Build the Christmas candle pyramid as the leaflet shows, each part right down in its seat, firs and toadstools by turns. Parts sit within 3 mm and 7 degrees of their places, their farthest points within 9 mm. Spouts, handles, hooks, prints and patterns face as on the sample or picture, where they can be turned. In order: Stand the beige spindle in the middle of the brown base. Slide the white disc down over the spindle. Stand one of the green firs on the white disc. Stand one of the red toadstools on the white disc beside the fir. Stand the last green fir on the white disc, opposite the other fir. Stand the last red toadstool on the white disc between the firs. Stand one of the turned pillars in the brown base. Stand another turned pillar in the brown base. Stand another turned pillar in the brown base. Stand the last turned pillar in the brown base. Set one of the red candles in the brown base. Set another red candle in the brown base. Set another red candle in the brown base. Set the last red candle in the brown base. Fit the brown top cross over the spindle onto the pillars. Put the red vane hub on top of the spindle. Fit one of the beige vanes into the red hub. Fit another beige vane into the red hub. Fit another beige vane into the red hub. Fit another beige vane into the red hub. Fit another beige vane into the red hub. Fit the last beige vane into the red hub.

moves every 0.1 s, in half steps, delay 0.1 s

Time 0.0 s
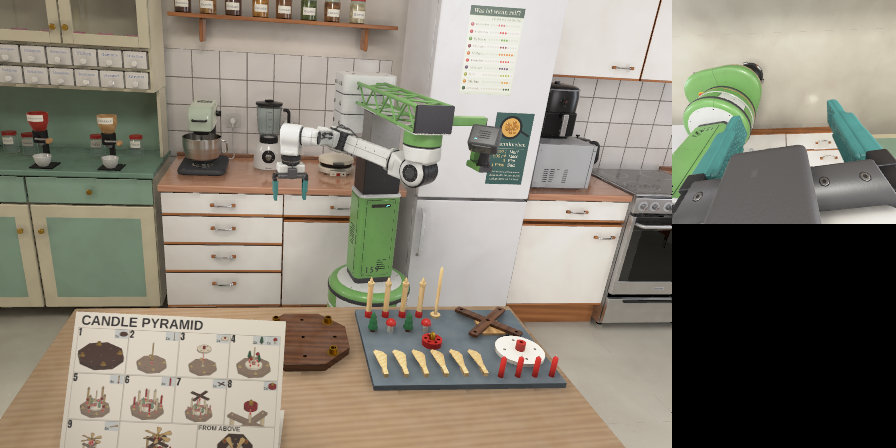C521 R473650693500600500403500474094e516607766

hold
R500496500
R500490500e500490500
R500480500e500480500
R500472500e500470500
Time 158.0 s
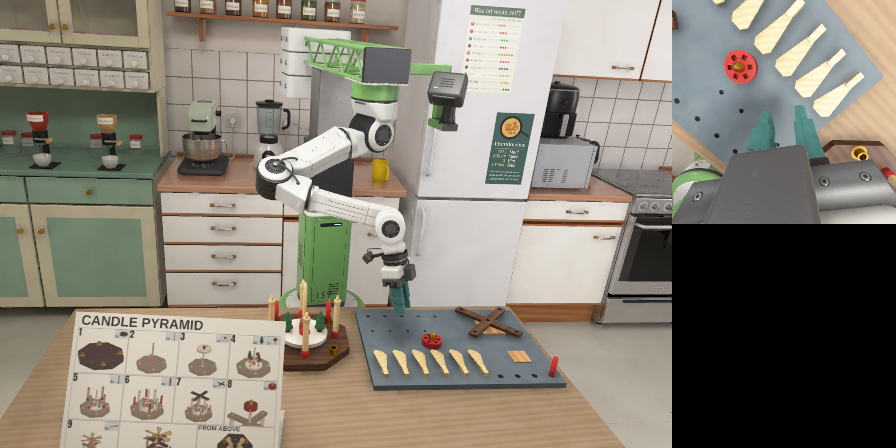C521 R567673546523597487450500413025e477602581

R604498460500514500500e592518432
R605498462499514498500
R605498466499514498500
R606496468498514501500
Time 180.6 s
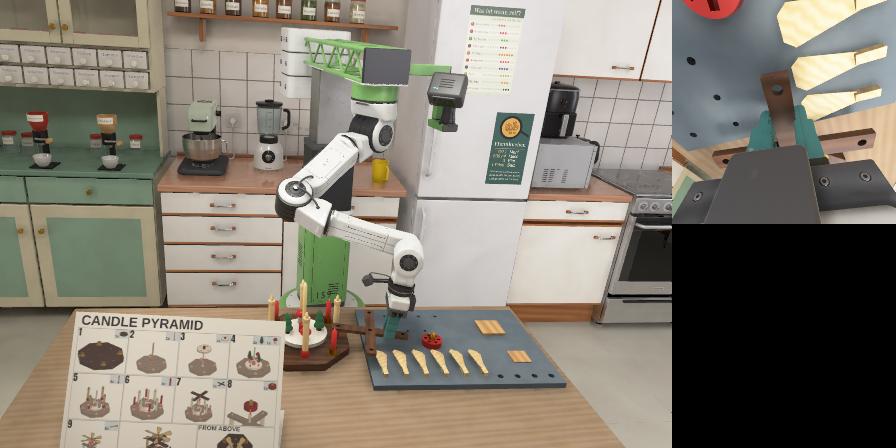C521 R557691546490599501498501400025e486612578

R564496527499500491500
R546500547499498494500
R528504567
R518506578
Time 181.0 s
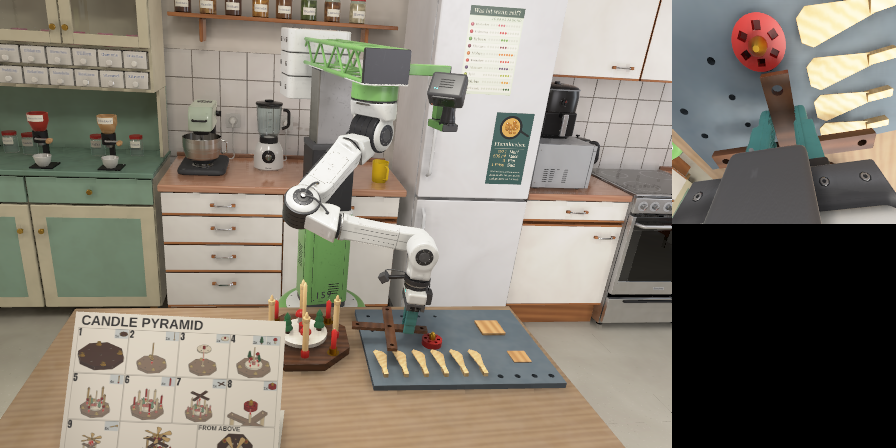C521 R568691556495600500498500400025e489617578

R512508581
R509510576
R508524558
R505536536
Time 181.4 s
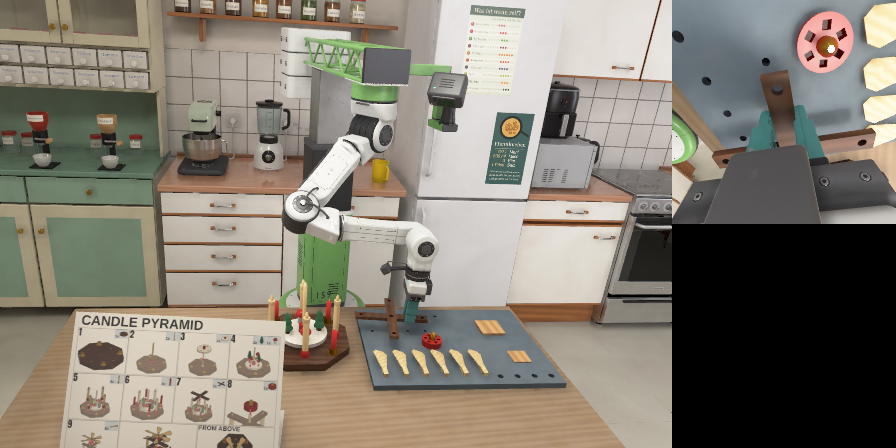C521 R570694571495600500498500400025e489622582

R502536520
R500528507
R500516500
hold
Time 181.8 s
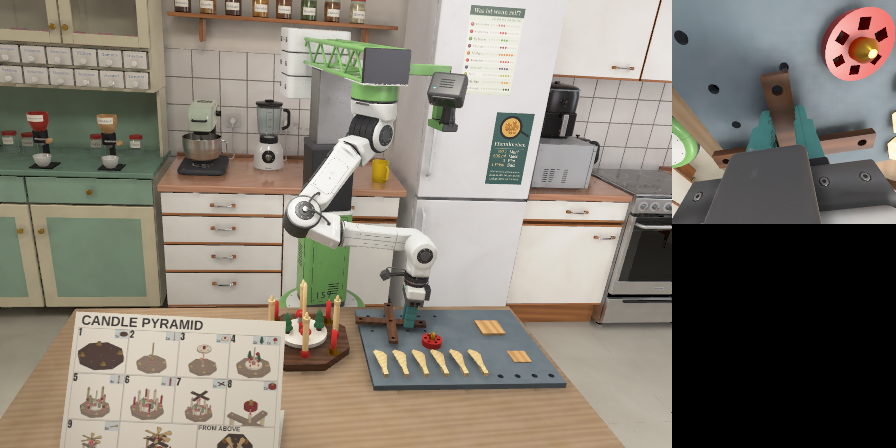C521 R570700573495600500498500400025e490625584

hold
hold
R500502500
R500506500
R500510500
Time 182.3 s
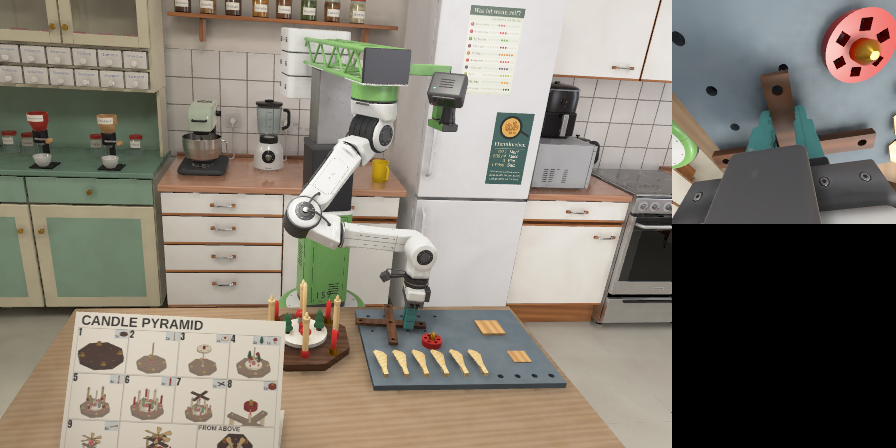C521 R570701573495600500498500400025e490625584

R500510500498500501517e504498495
hold
hold
hold
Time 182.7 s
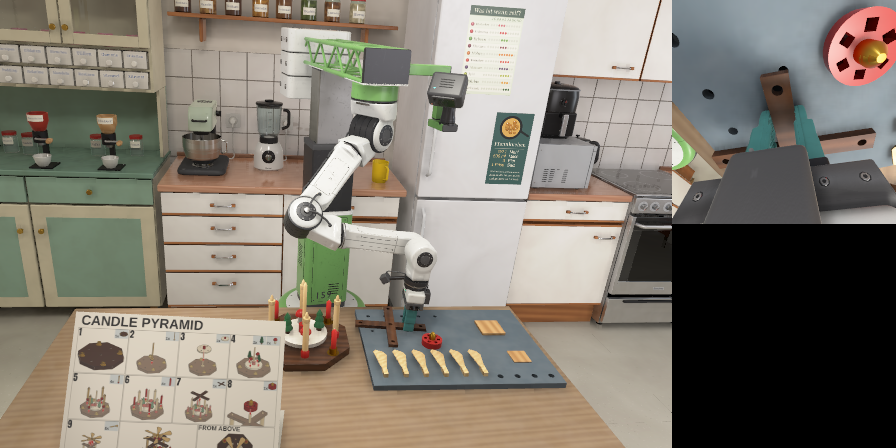C521 R570703573495600499498499400025e490625583

hold
hold
hold
hold
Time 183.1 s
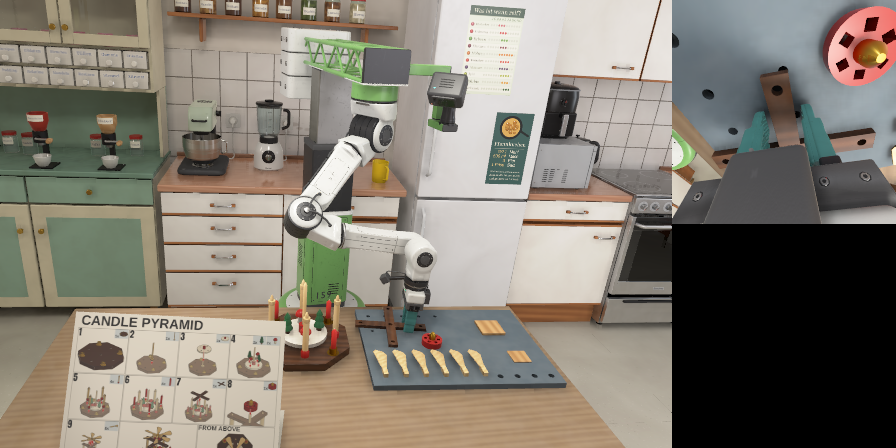C521 R570703573495600499498499400042e490625583

R501498502
R500486500
R499470498
R494448494501504502500
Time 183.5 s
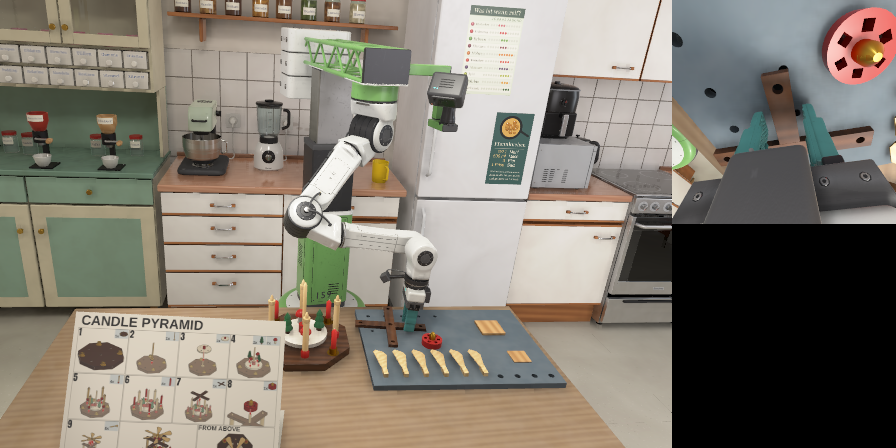C521 R570699573495600499498499400042e490624583

R486436487501512502500
R472442472500522500500
R461458460500530500460
R454472453500536500460
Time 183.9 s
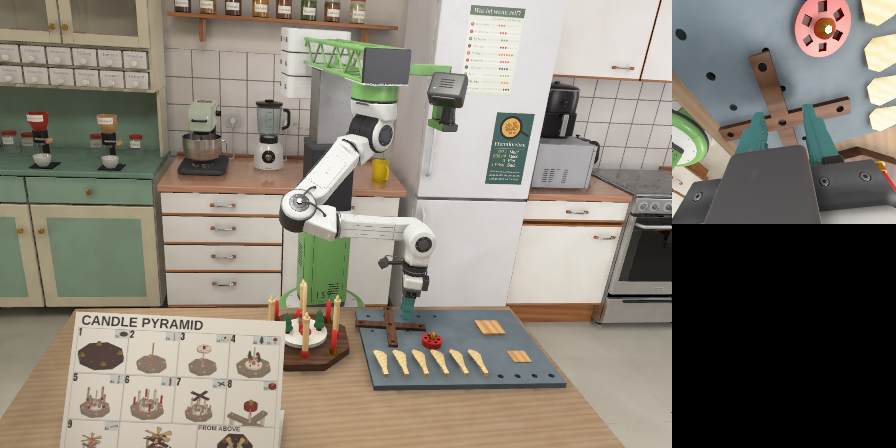C521 R566689569494600500487499401042e487620583

R449482453501538502460
R446486455501538502500
R445486458501538502500
R443484462498540501467
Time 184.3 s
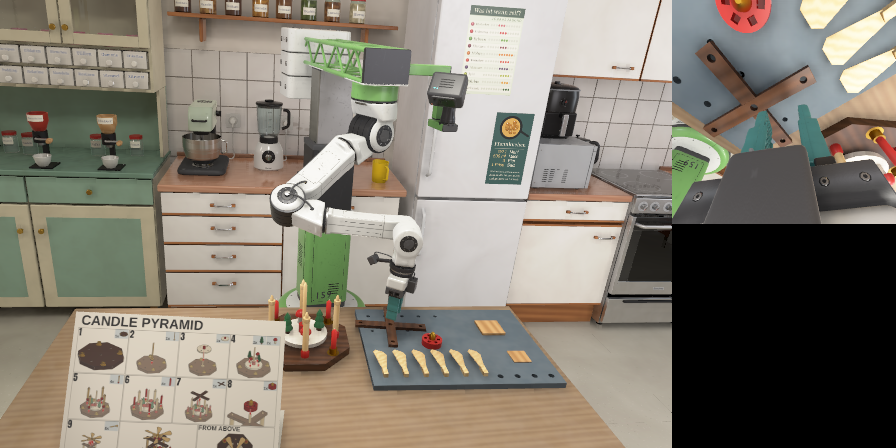C521 R555685559494600503460500408028e480618587

R440484465498540501500
R440484468500538500500
R438486469501538502500
R436486473501538502500e473488525
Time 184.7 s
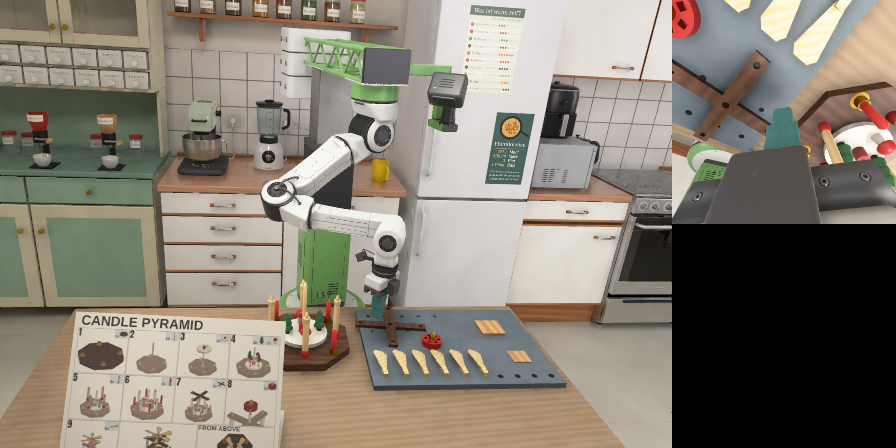C521 R541681551495600504432500426000e472617595

R435484475501538502500
R433484477501538502500
R432484479500538500500
R430486483500538500500
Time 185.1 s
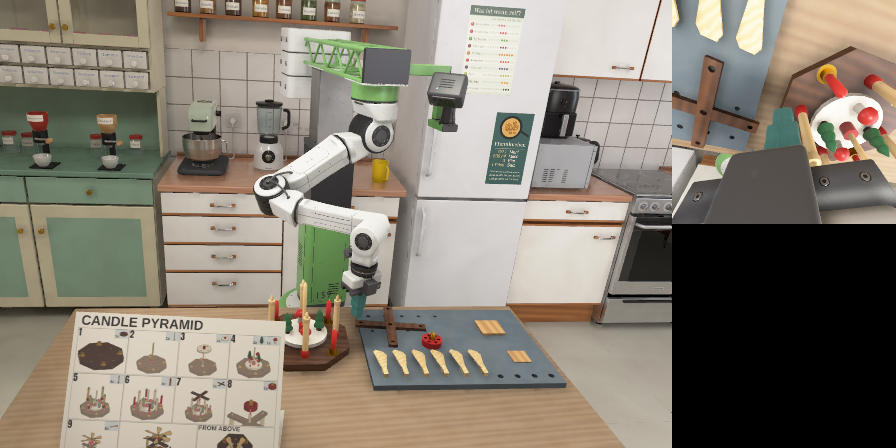C521 R526678546496600507414500449000e466615601

R428486484501538502500
R426486485501538502500
R426486488501538502500e478488529
R427486489500538500500e479488528
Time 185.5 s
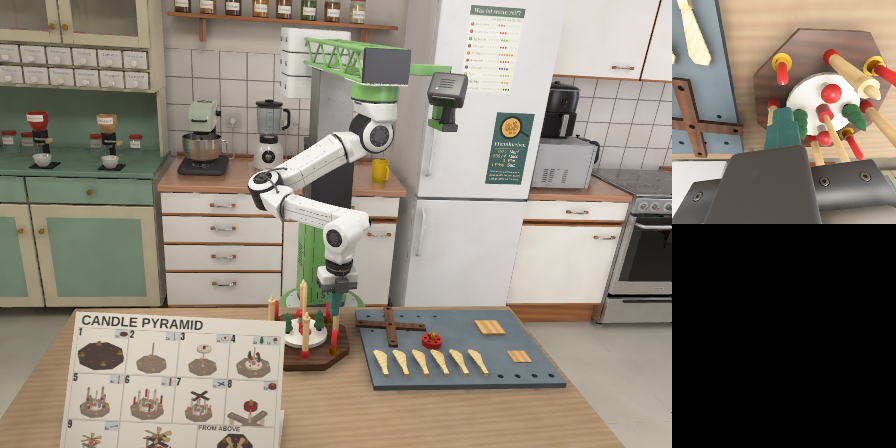C521 R511675543497600508403499475000e462613608

R428492491500536500500e484494528
R440514493501530502500e493506523
R459536496501522502500e502516515
R478540499e504518511
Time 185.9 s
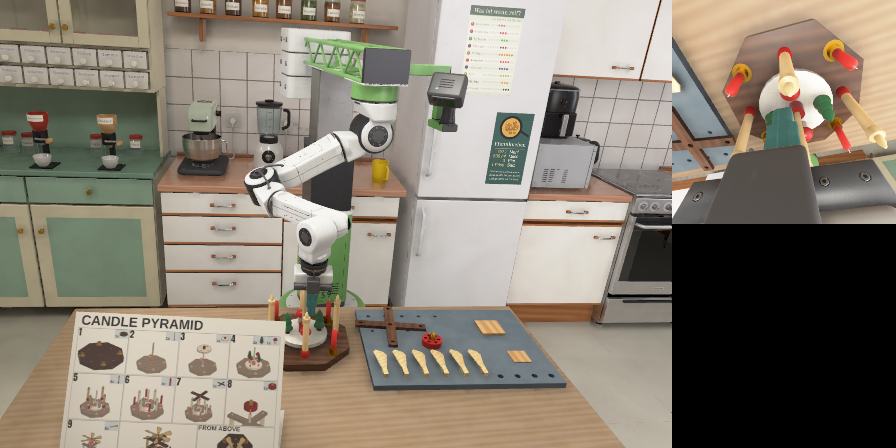C521 R499677541499600509400499496000e460613612

R493532500498504501500e506514506
R500518500
R500506500500500500500
hold
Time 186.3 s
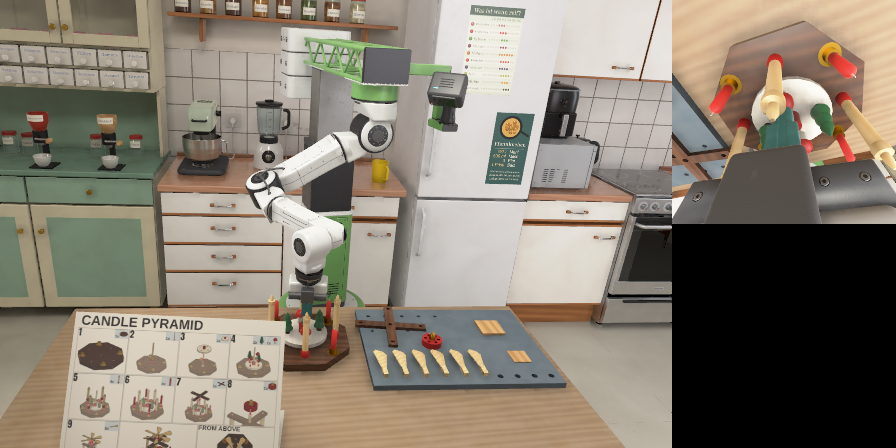C521 R497682541499600509400499499000e461616613

hold
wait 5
R502508499
R502516499
R500518500
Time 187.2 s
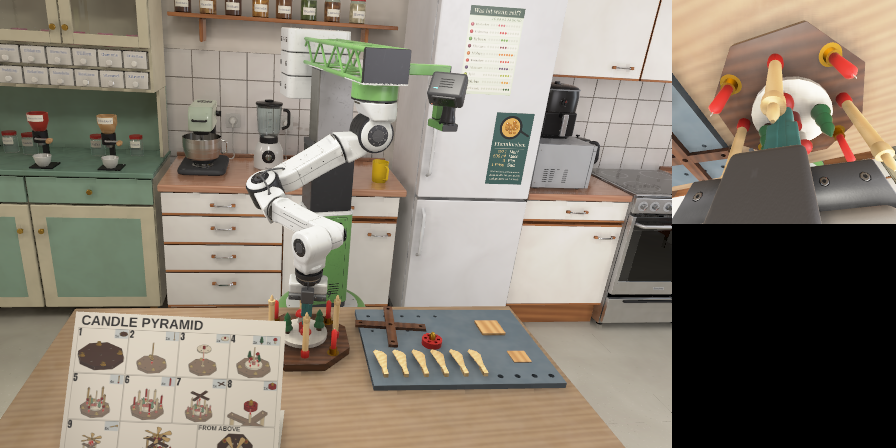C521 R497683541499600509400499499000e461616613

R500516500
R501512497
R500508496
R501506495
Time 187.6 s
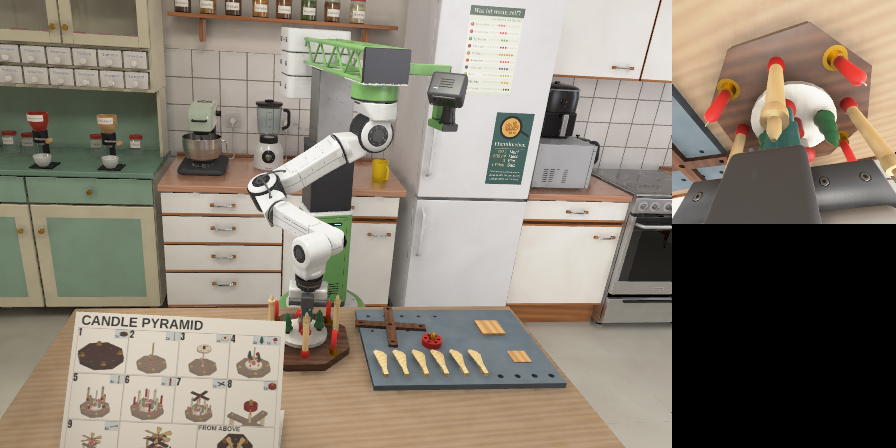C521 R497687541499600509400499499000e462618613

R501508495
R500508493
R500506496
R502506499
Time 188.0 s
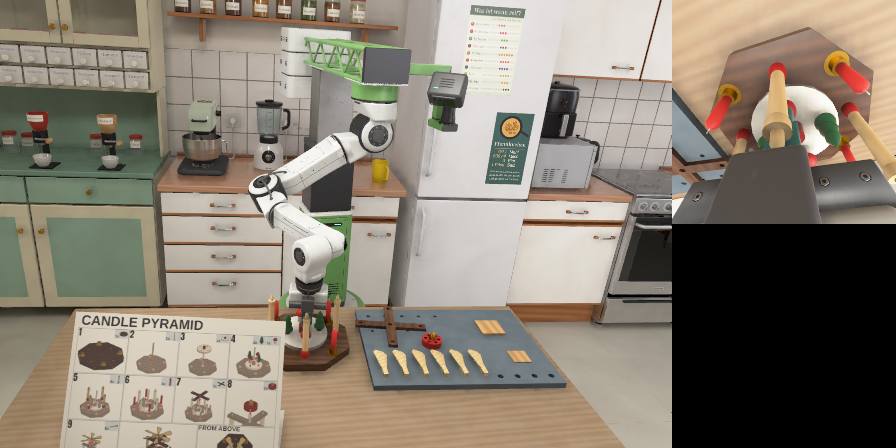C521 R497688539499600509400499499000e463619612

R502508503
R503508505
R504508507
R504510507
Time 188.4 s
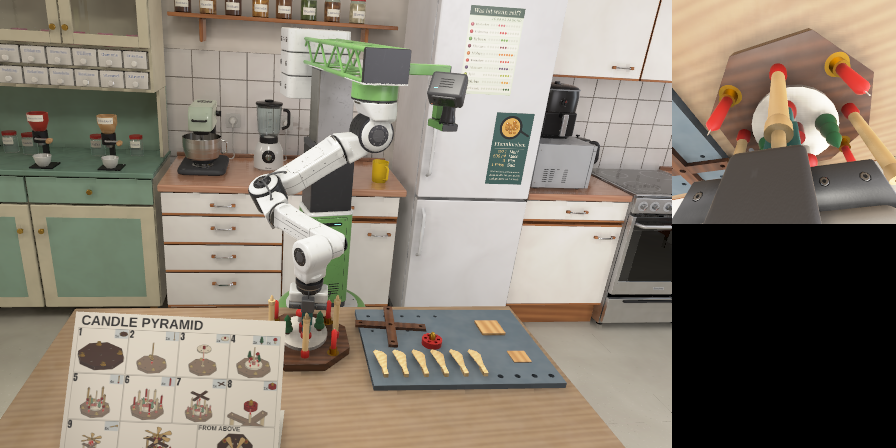C521 R498688539499600509400499499000e463619612

hold
R503510505
hold
hold
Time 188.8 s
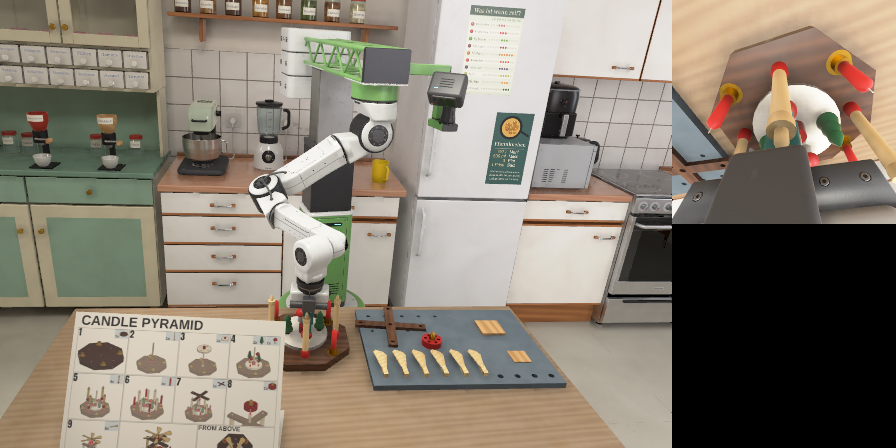C521 R498688540499600509400499499000e463619612

hold
R501504502
R501500502
R500496504
R501494509
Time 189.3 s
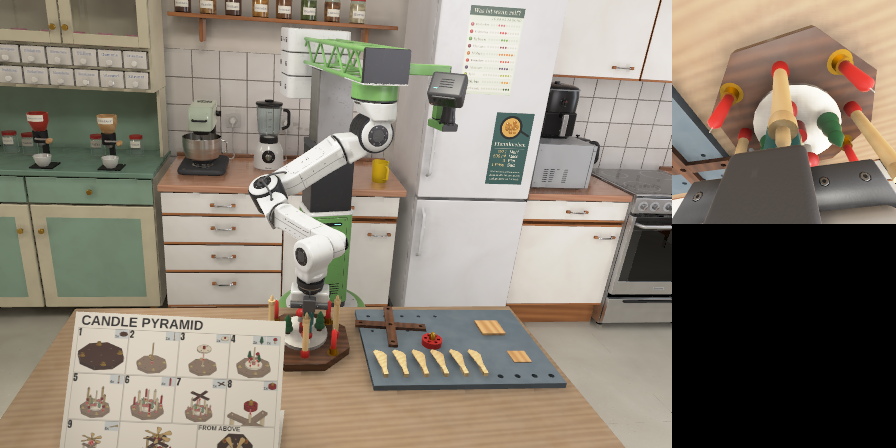C521 R498687540499600509400499499000e463619612

R499492510
R499490510
R500484507
R501472502
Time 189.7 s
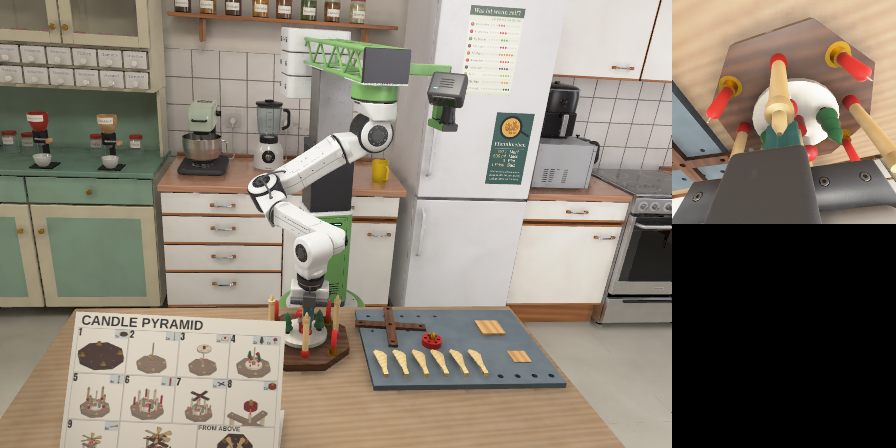C521 R498685542499600509400499499000e462618614

R510450501500496500500e489474493
R520436502498492501540e488470488
R542446505498486501540e496478481
R567466507497480499540e506490475
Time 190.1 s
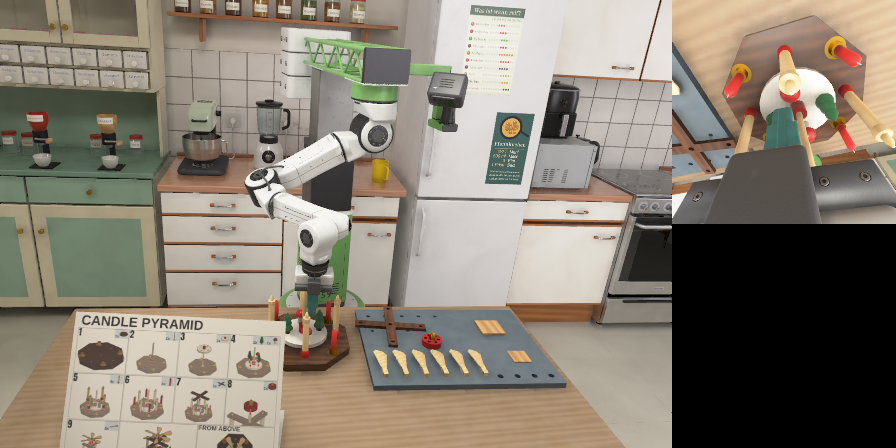C521 R503674543498600508400498493000e460613612

R588492511499474498540
R600510516497468499540
R605520522496466498540
R603522526496466498540
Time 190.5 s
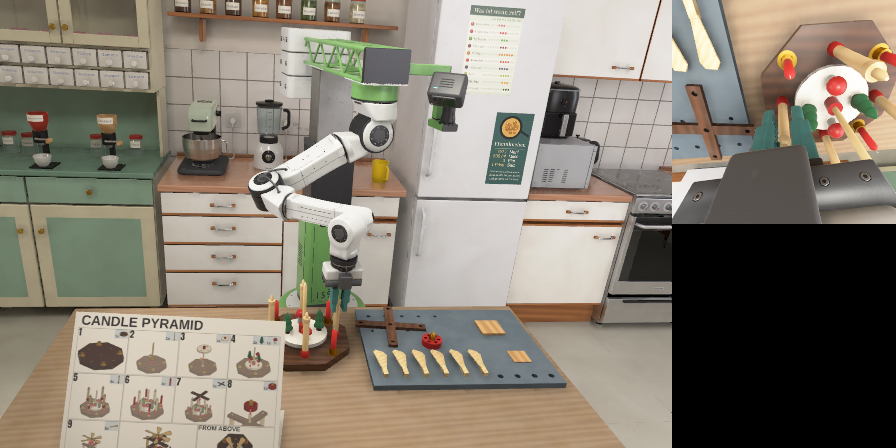C521 R523675546497600505404499471027e465616605

R600526532496466498540e532520467
R596530541496466498540e531520470
R589532553496468498535
R582534561498470497500
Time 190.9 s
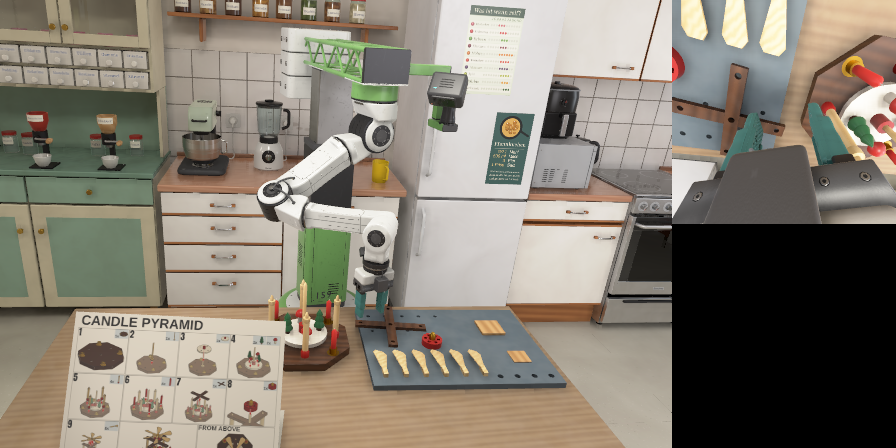C521 R541680553498600502413499451059e470619599

R571538570498472497500
R558540575498474497500
R540546569499478498500
R525548555499486498500
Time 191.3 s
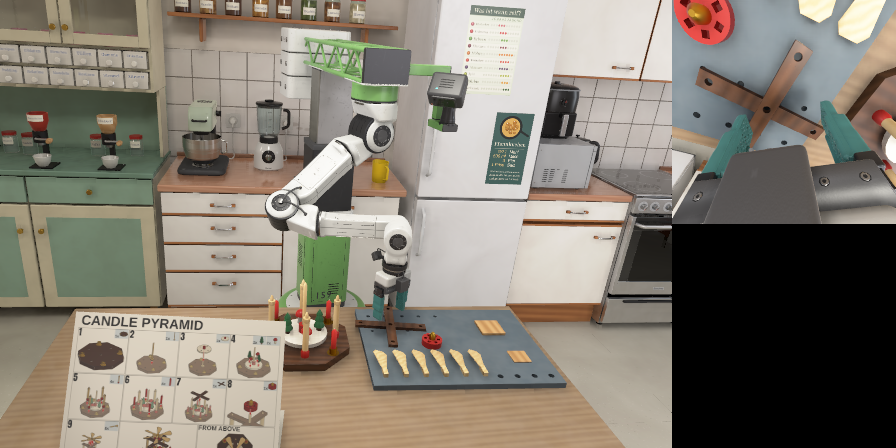C521 R556689568499600500424500435080e476626599

R514542531499492498500
R504532511
R501518502
hold
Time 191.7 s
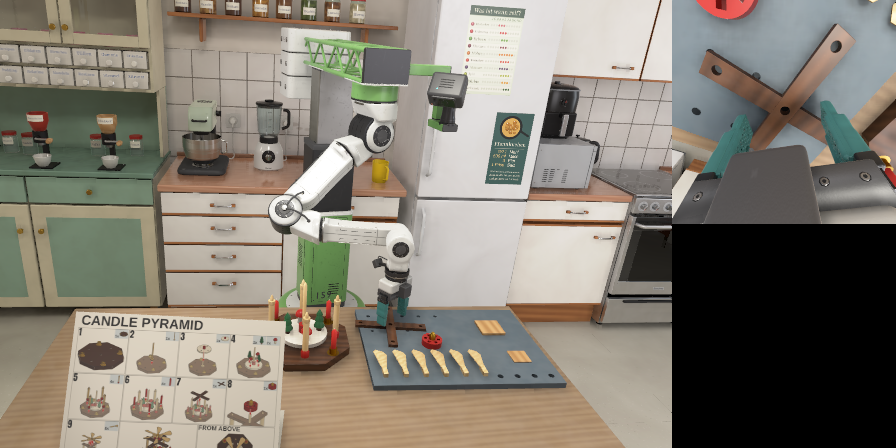C521 R558697574500600500428500431080e478631601

hold
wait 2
R497504499
R496510500
R497518499
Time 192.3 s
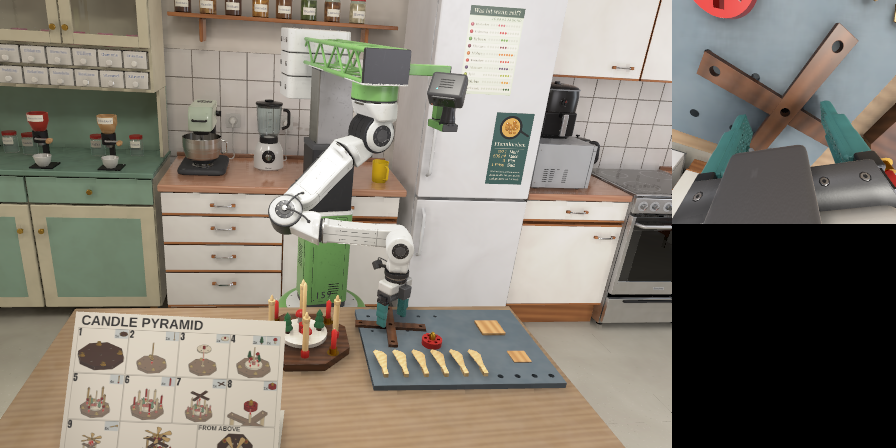C521 R558698574500600500428500431080e477631602

R499524498
R500522500
R499514503
R500506500
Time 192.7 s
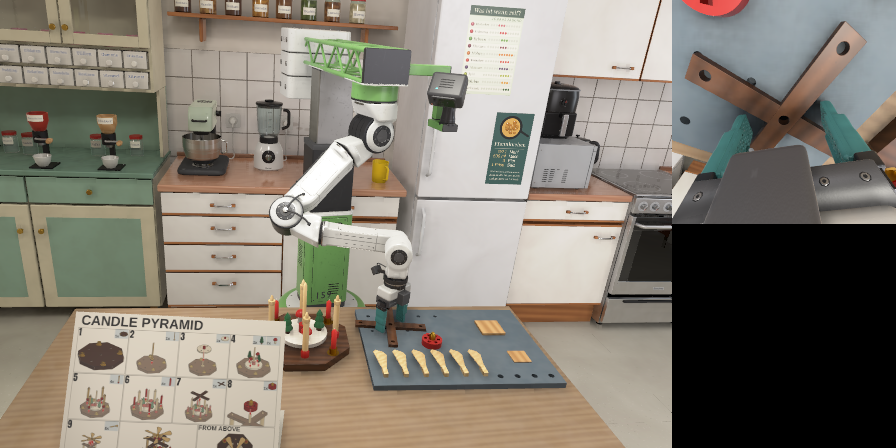C521 R558702574500600500428500431080e478632602

R500502500
hold
R500500500500500500460
R500500500500500500460
R500498500500500500460
R500498500
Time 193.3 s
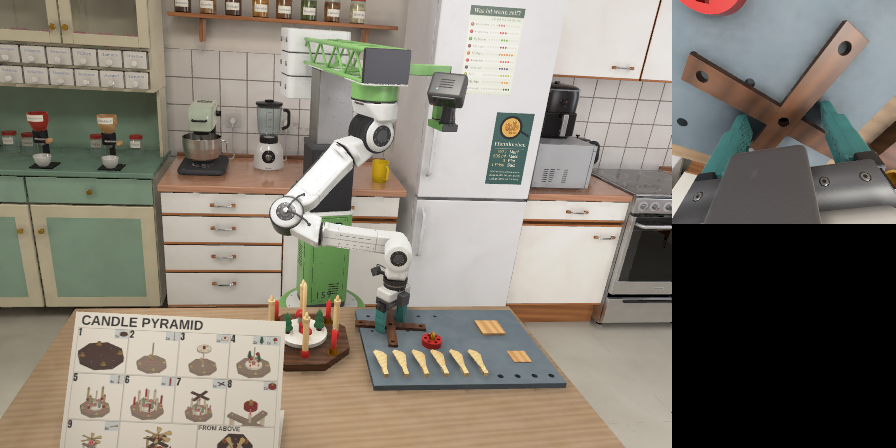C521 R558703574500600500428500431080e478632603

hold
hold
hold
hold
R500500500500500500460
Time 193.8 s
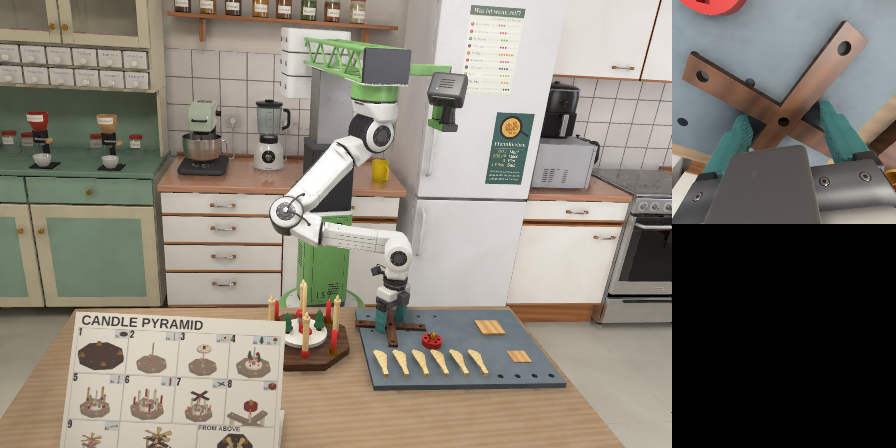C521 R558703574500600500428500431074e478632603

R500500500500500500460
R500500500500500500490
R500500500500500500490
R500498500500500500490
R500488500
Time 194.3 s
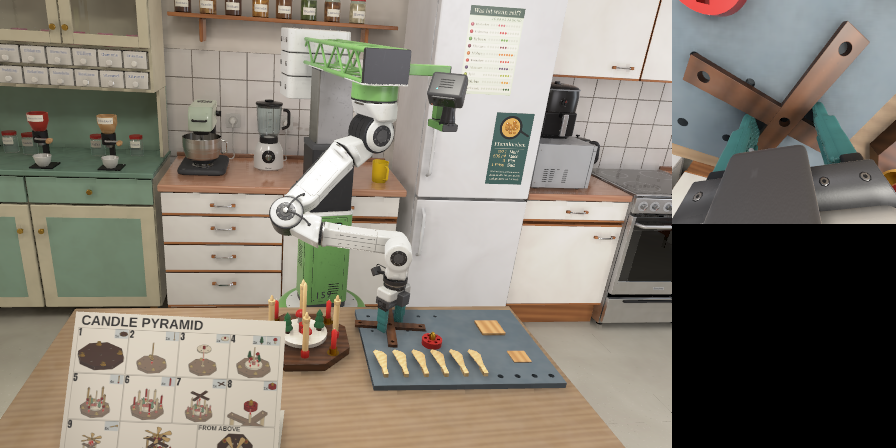C521 R558703574500600500428500431063e478632603

R499474498
R497452488
R498436473
R495434447
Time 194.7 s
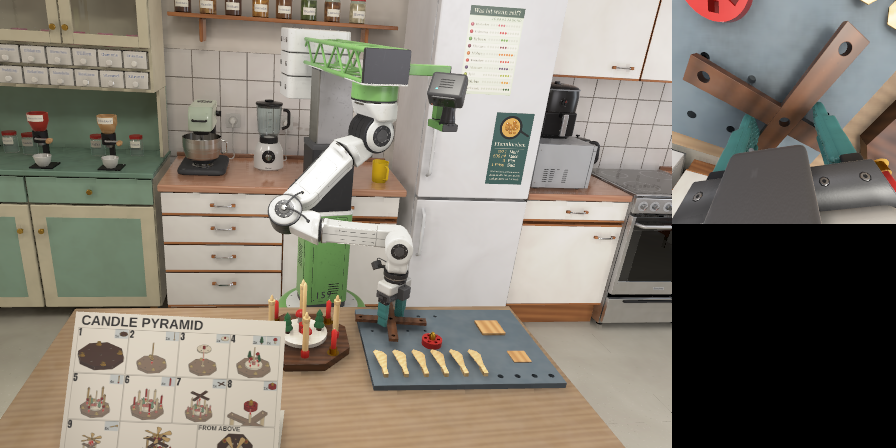C521 R557693571500600500428500431063e477629600

R489442425500498500500e501460458
R479448413500498500500e496454458
R469448414500496500500
R454444425
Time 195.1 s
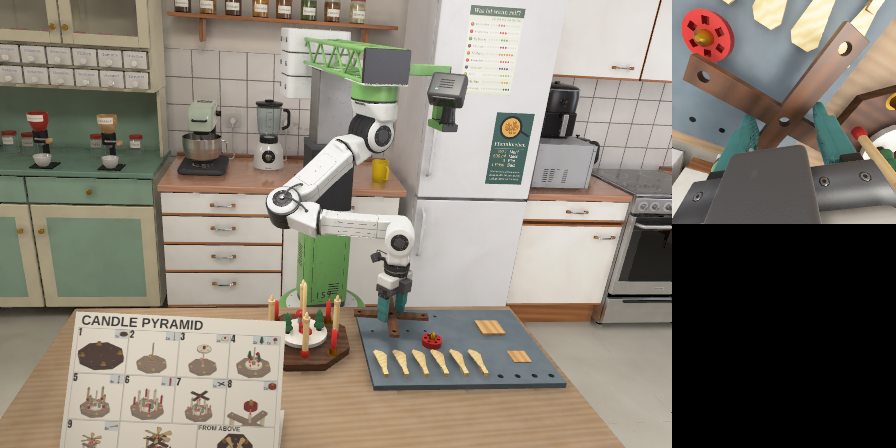C521 R553682554500600500429500429063e476620592

R441440439500496500500
R428440456500496500500
R420440470500496500500
R413442486500496500500
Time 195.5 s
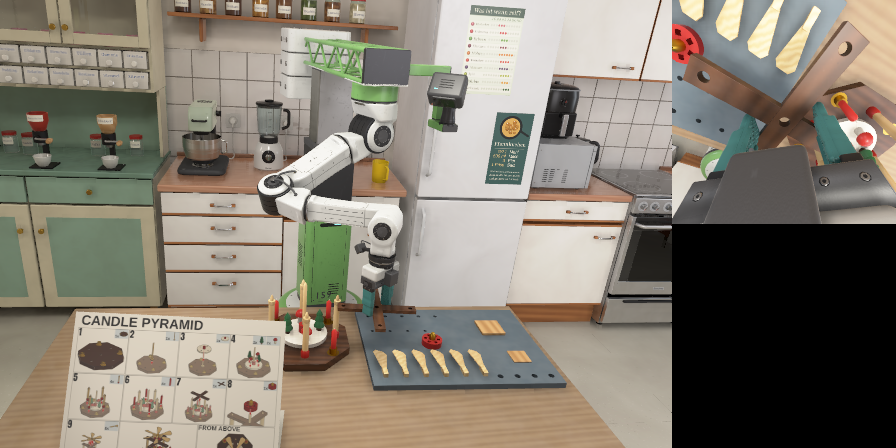C521 R538669543500600500431500427063e469610594

R411444499498496501500e448452546
R410448508498494501500e448450554
R410450516
R409452523502496499500
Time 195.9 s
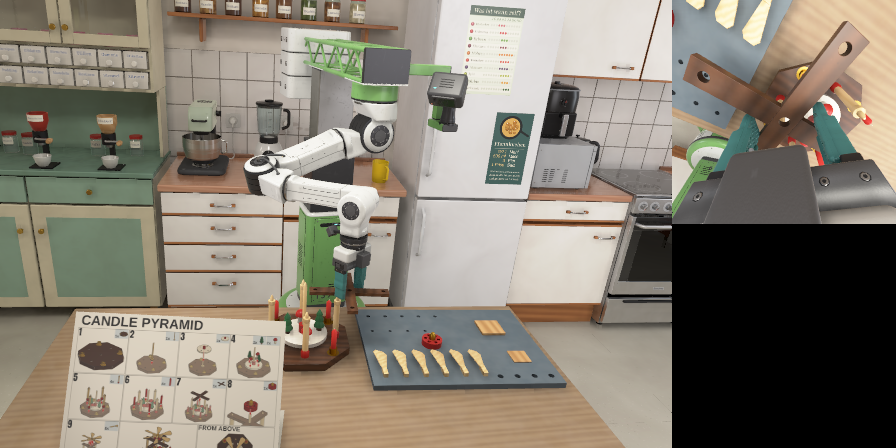C521 R522659544500600499434499425063e460602602

R409454527502496499500
R414460527501496502500
R424474528501496502500
R441500523
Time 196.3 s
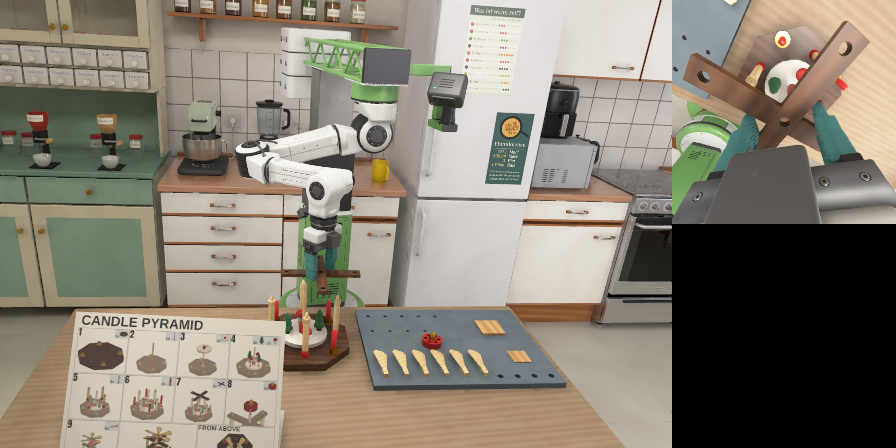C521 R501650550500600500436500423063e450594620

R460526514500498500500
R479534508
R493528504
R498516501
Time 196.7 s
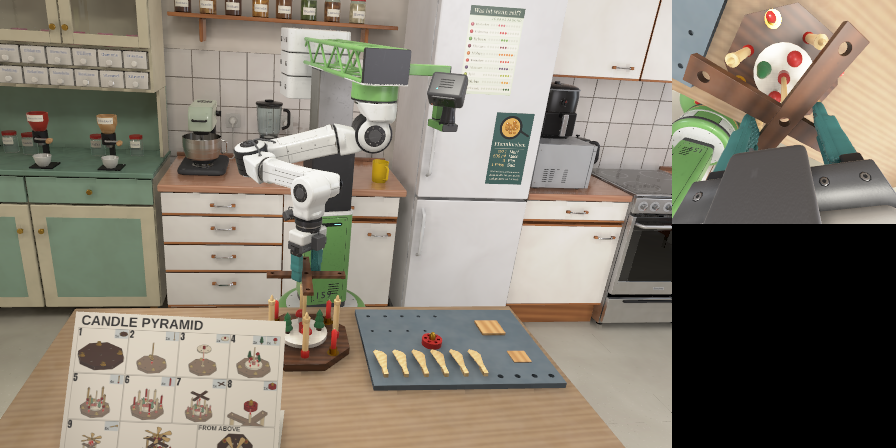C521 R495655552500600500437500422063e450597625

hold
hold
hold
R501506502
R501512502
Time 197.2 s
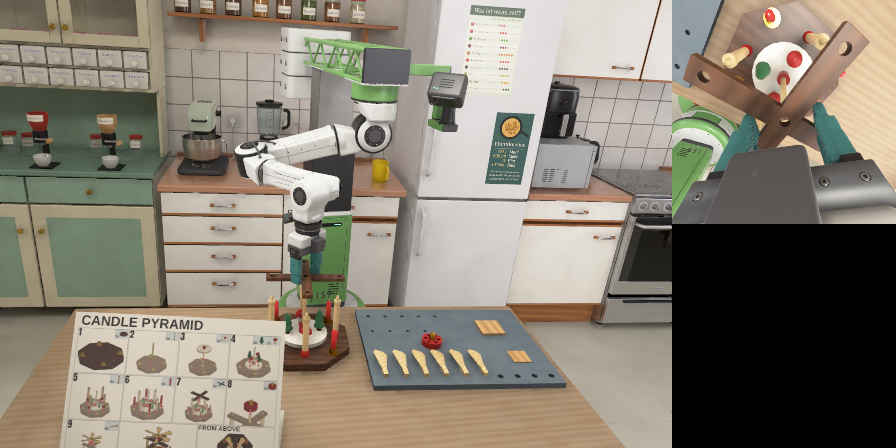C521 R495657552500600500437500422063e450597626

R500516500
R500516500
R500522500498500501500
R500526500e503508501
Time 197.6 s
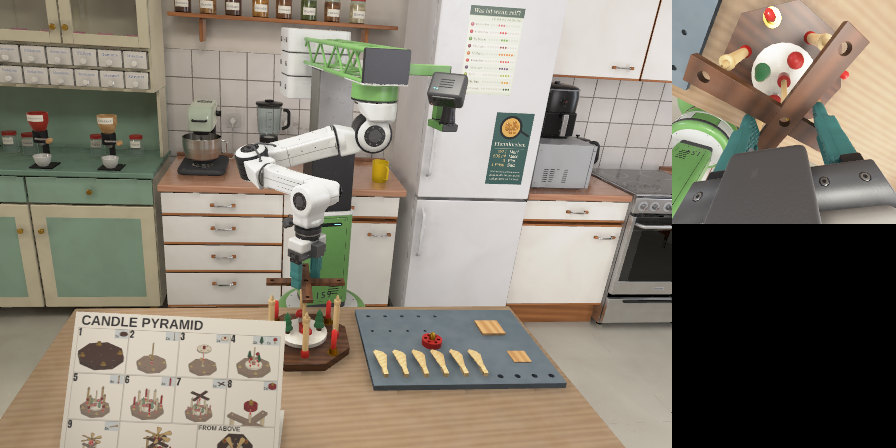C521 R495661552500600499437499422063e450600626

R500530500
R500532500
R501530502
R500524500
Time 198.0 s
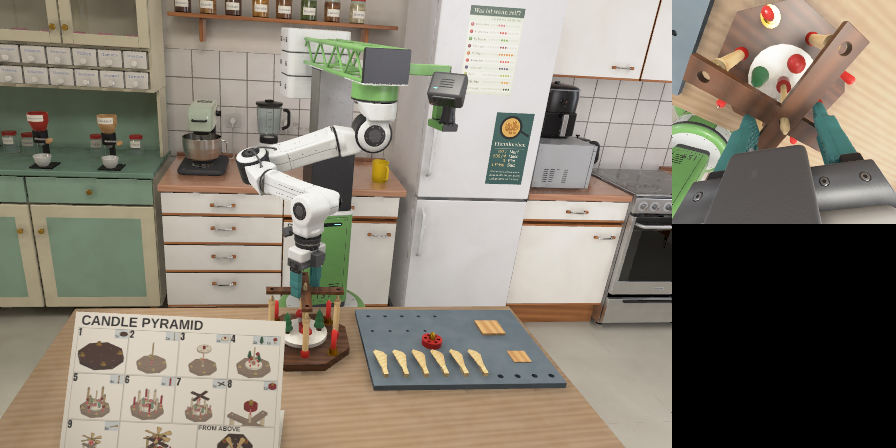C521 R495668552500600499437499422063e451603626

R500520500
R500520500
R501526502
R502528503
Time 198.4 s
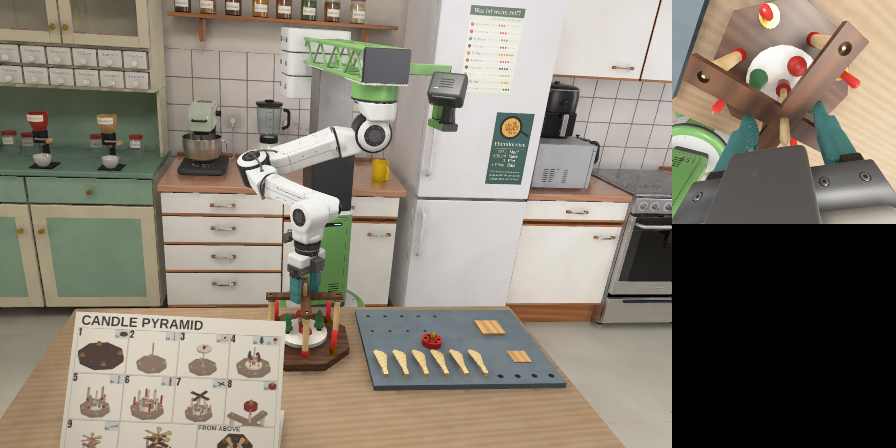C521 R495671552500600498437498423064e452605627

R501526506
R502532503
R501528502
hold
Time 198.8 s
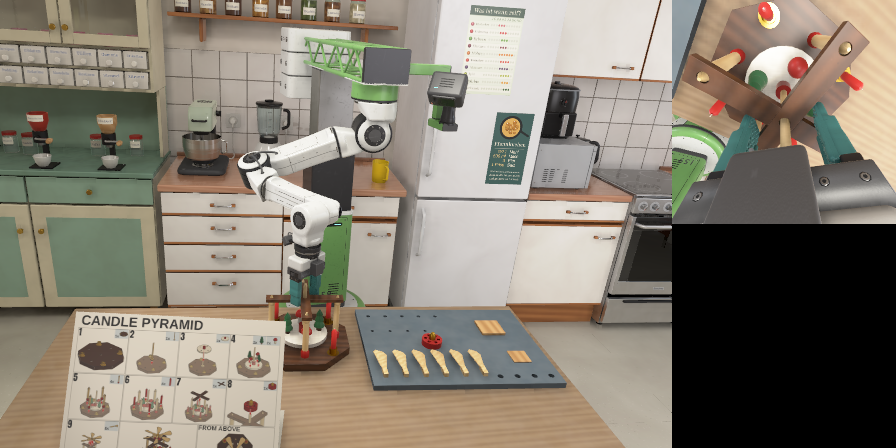C521 R495672552499600499437498422063e452606627

hold
R502520503
R501512502
R501506502
R501500502503500501512
R500498500
hold
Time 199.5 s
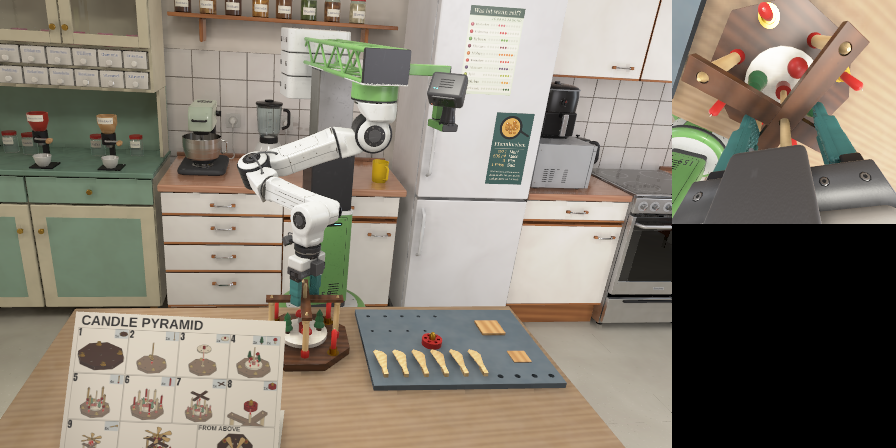C521 R495672552499600499437498422063e452606627

R500500500502500499500
hold
hold
R501498502
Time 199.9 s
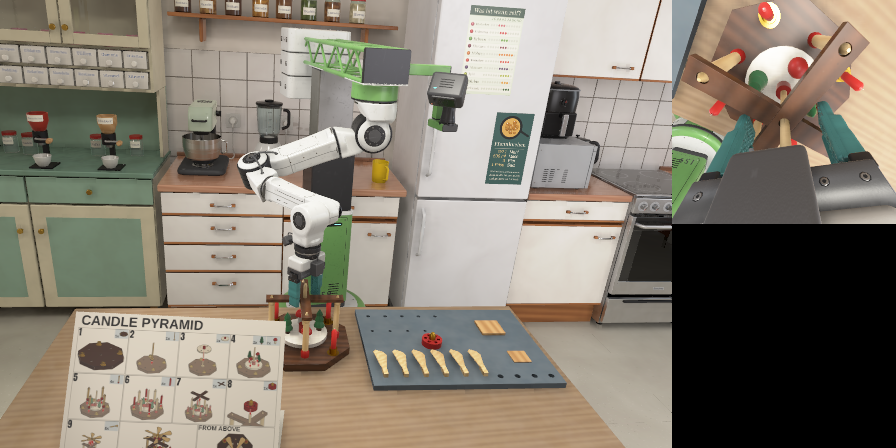C521 R495672552500600499437499422075e452606626

R500490500
R500484500
R500482500
R500482500502500499500
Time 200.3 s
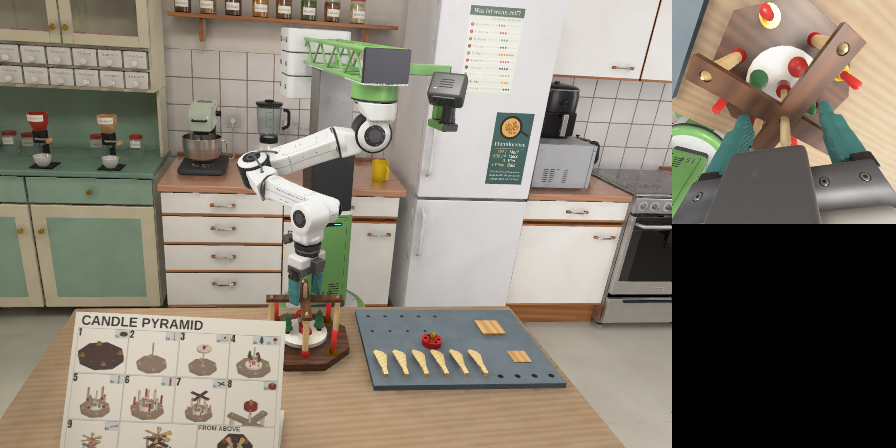C521 R495670552500600499437499422075e452604626

hold
R500496500
hold
R500500500500500500460
R500500500500500500460
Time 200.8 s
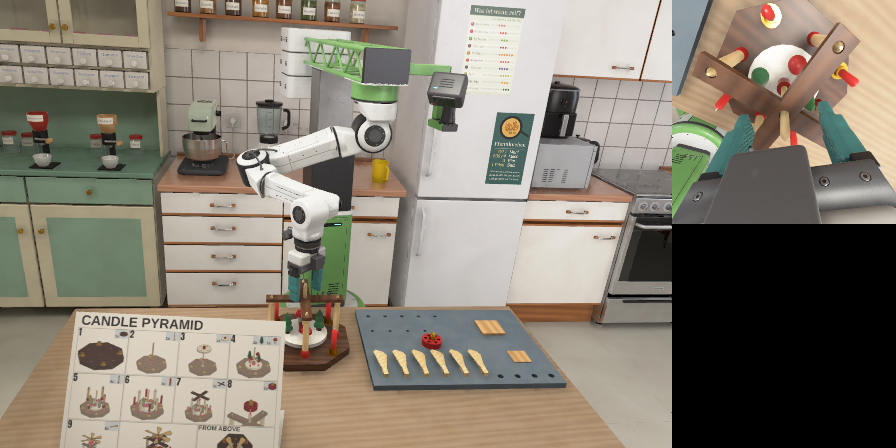C521 R495668552500600500437500422075e451604626

R500500500500500500460
R500500500500500500460
R500500500500500500460
R500500500500500500460
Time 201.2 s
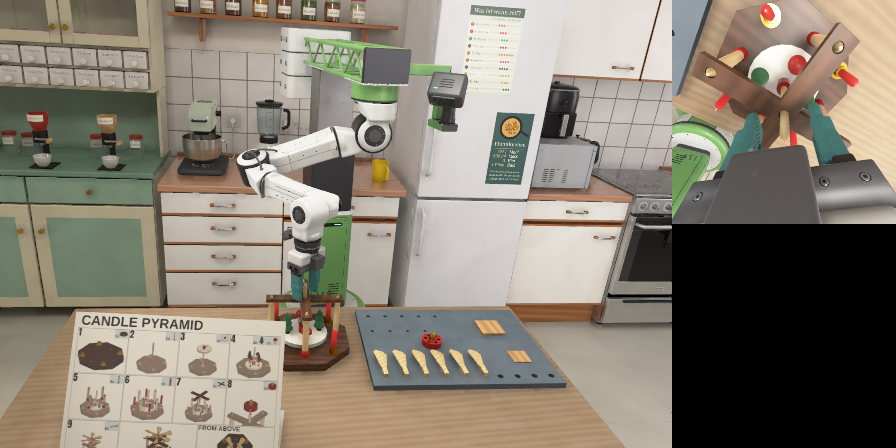C521 R495668552500600500437500422046e451604626

R500500500500500500460
R500500500500500500463
hold
hold
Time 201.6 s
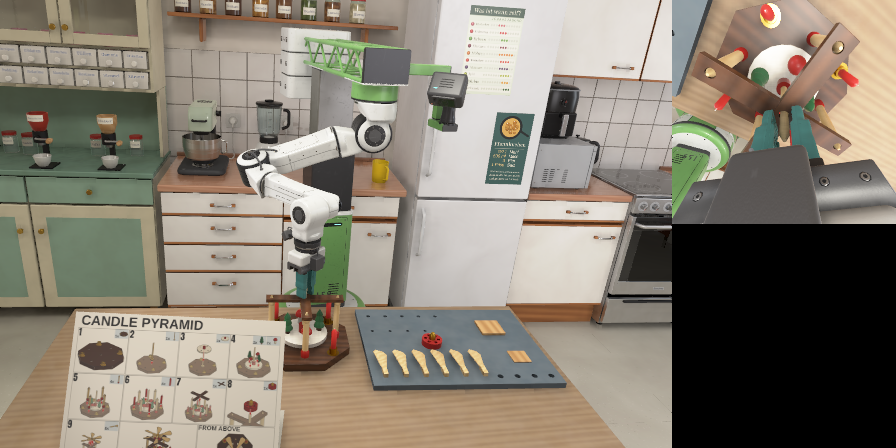C521 R495668552500600500437500422010e451604626

hold
hold
R501498502500502500500
R500498500500506500500
